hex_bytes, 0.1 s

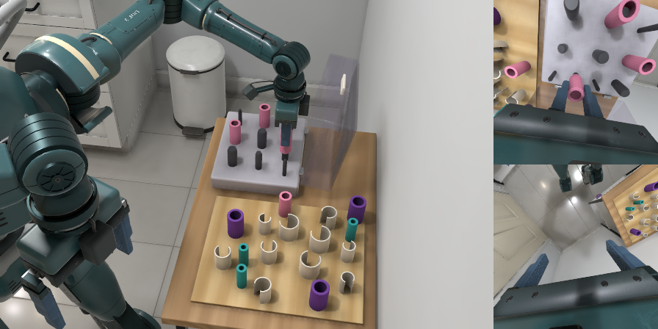R -186 598 391, 0 100 0, 52 0 85, 110. L 88 925 988, 0 100 0, 15 0 99, 27. Base. Camera 1040, 0 72 70, 100 0 0

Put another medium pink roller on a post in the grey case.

8008008008008008000007FF7FF872800800800D91800800800
